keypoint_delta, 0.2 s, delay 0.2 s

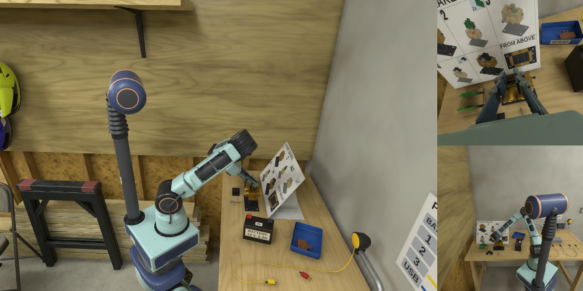R 206 783 1133, 76 65 -3, -4 0 -100, 21. Camera 1781, 1 44 90, 100 -2 0

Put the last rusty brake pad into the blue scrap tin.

R502432490497502478498502520
